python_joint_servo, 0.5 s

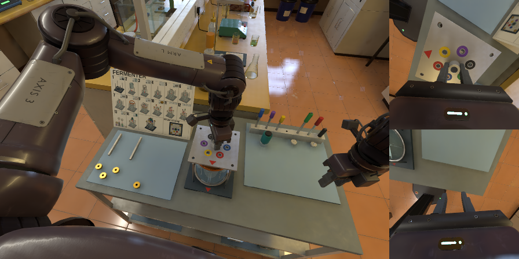R joints 120 59 -124 115 -76 10 122, 431 -281 271, 0 0 -100, 36 -93 0, 34. L joints 104 17 -114 91 -70 13 101, 494 56 231, 0 0 -100, 89 46 0, 26. Torso joints 825. Base. Camera 130 21 750, 60 19 -78, 29 -96 0
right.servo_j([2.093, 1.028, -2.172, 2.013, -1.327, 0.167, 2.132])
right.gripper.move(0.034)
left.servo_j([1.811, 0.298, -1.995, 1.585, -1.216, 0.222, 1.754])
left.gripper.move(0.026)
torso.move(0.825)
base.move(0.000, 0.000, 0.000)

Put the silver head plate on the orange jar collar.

right.servo_j([2.093, 1.029, -2.172, 2.014, -1.327, 0.167, 2.132])
left.servo_j([1.790, 0.295, -2.004, 1.577, -1.203, 0.204, 1.750])
left.gripper.move(0.000)
